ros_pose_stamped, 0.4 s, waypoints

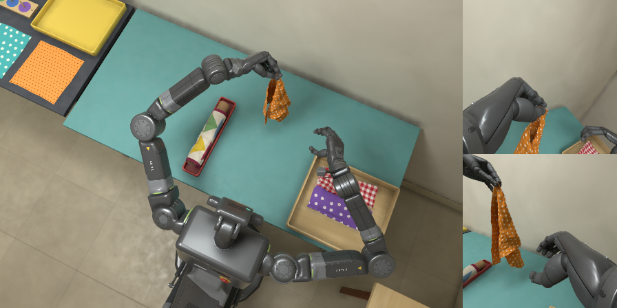R 513 -150 332, 25 62 -75, 92 9 38, 46, tips 14 16 124, 21 77 126, 4 77 125, -12 77 122, -28 79 110. L 605 61 502, 5 -83 -56, -97 8 -21, 0, tips 13 -40 125, 21 -50 125, 3 -48 126, -13 -47 122, -28 -49 109. Base. Camera -8 -46 1626, 26 11 -96, 42 -91 1
right_pose: {position: {x: 0.5126, y: -0.1499, z: 0.3320}, orientation: {x: -0.584, y: -0.730, z: -0.339, w: 0.103}}
right_gripper: {position: 0.0458}
right_thumb: {thumb_x: 0.0144, thumb_y: 0.0163, thumb_z: 0.1243}
right_index: {index_x: 0.0210, index_y: 0.0768, index_z: 0.1255}
right_middle: {middle_x: 0.0037, middle_y: 0.0775, middle_z: 0.1253}
right_ring: {ring_x: -0.0125, ring_y: 0.0772, ring_z: 0.1219}
right_little: {little_x: -0.0276, little_y: 0.0792, little_z: 0.1097}
left_pose: {position: {x: 0.6051, y: 0.0610, z: 0.5015}, orientation: {x: 0.560, y: -0.683, z: 0.380, w: 0.275}}
left_gripper: {position: 0.0000}
left_thumb: {thumb_x: 0.0130, thumb_y: -0.0404, thumb_z: 0.1247}
left_index: {index_x: 0.0208, index_y: -0.0496, index_z: 0.1254}
left_middle: {middle_x: 0.0031, middle_y: -0.0481, middle_z: 0.1263}
left_ring: {ring_x: -0.0125, ring_y: -0.0468, ring_z: 0.1219}
left_little: {little_x: -0.0280, little_y: -0.0488, little_z: 0.1093}
base: {forward: 0.0000, left: 0.0000, turn_left: 0.000}

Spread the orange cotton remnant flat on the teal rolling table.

right_pose: {position: {x: 0.5131, y: -0.1500, z: 0.3316}, orientation: {x: -0.584, y: -0.730, z: -0.339, w: 0.103}}
right_gripper: {position: 0.0457}
right_thumb: {thumb_x: 0.0145, thumb_y: 0.0161, thumb_z: 0.1243}
right_index: {index_x: 0.0210, index_y: 0.0770, index_z: 0.1255}
right_middle: {middle_x: 0.0038, middle_y: 0.0776, middle_z: 0.1253}
right_ring: {ring_x: -0.0124, ring_y: 0.0774, ring_z: 0.1220}
right_little: {little_x: -0.0276, little_y: 0.0786, little_z: 0.1097}
left_pose: {position: {x: 0.6056, y: 0.0608, z: 0.5010}, orientation: {x: 0.560, y: -0.683, z: 0.380, w: 0.275}}
left_thumb: {thumb_x: 0.0157, thumb_y: -0.0548, thumb_z: 0.1197}
left_index: {index_x: 0.0204, index_y: -0.0413, index_z: 0.1218}
left_middle: {middle_x: 0.0041, middle_y: -0.0431, middle_z: 0.1238}
left_ring: {ring_x: -0.0125, ring_y: -0.0467, ring_z: 0.1219}
left_little: {little_x: -0.0279, little_y: -0.0488, little_z: 0.1093}
base: {forward: -0.0370, left: 0.0692, turn_left: -0.002}
